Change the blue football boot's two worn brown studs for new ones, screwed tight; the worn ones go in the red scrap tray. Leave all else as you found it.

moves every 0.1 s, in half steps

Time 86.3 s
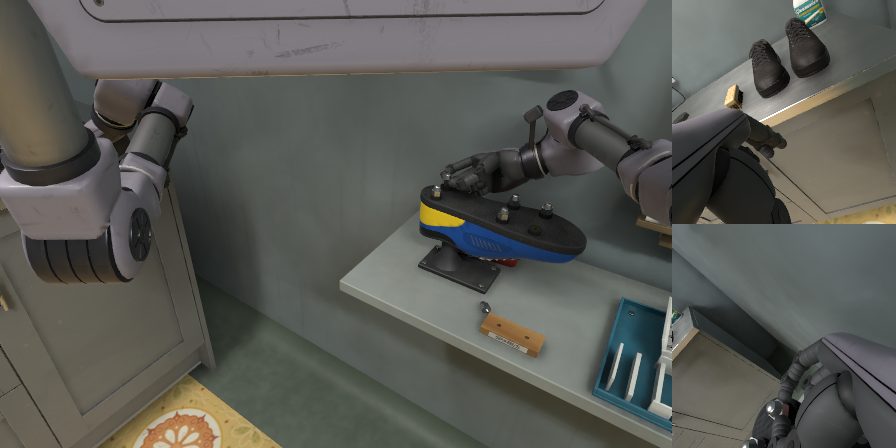C533 R549597427410536475488535593005t516532608i522558609m505545563r488542556l472540552e594555336 L398593431496599510592508462096t515512623i526395624m505394625r484394622l460398603e440563338

hold
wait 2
Rt500502499i500498499
Rt501500500i500499500
Rt500499500i500501500
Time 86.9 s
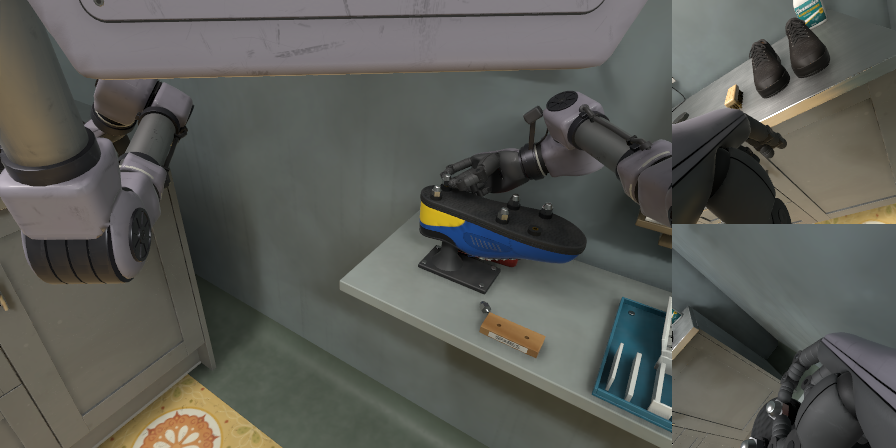C533 R549597427410536475488535593005t516531608i522558609m505545563r488542556l472540552e593555336 L398593431496599510592508462096t515512623i526395624m505394625r484394622l460398603e440563338

Rt500499500
Rt500499500i500502500
Rt500498500i500502500
Rt500495500i501505500
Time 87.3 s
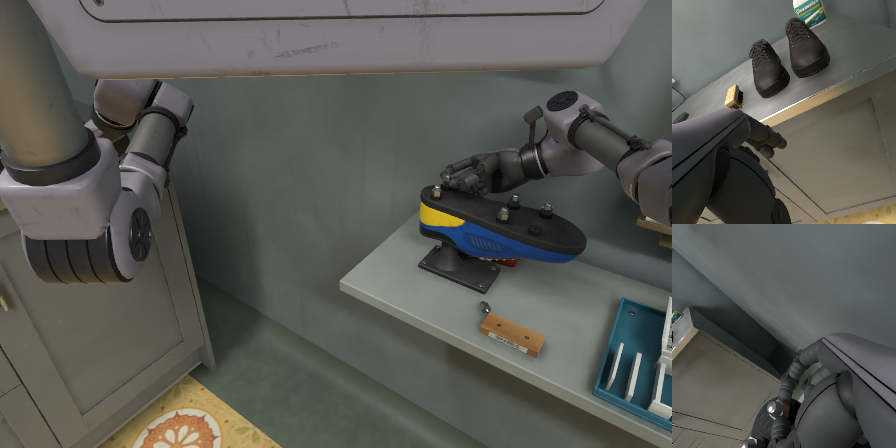C533 R549597427410536475488535593007t516530609i522560609m505545563r488542556l472540552e593555336 L398593431496599510592508462096t515512623i526395624m505394625r484394622l460398603e440563338

Rt500492500i501509500m500499505r500498504l500498504
Rt500494500i501508500m500498507r500499505l500499504
Rt500497500m500499507r500499505l500499505
Rm500500506r500499505l500499504
